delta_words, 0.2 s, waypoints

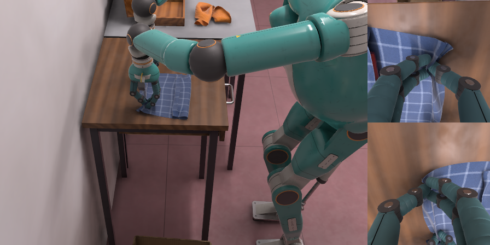R -104 898 1223, 1 100 0, 100 -1 -7, 0, tips 0 -6 146, 12 4 147, -12 2 147. L -97 914 1080, 4 100 0, -100 4 7, 0, tips 0 7 146, 12 -5 147, -12 -4 148. Base. Camera 1693, 1 68 73, 100 -2 0

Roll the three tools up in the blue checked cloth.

R right 0 open 1t500514493i500490495m500488494 L right 2 up 9 near 1 tipleft 1t500485493i500511495m500514494 B500500500
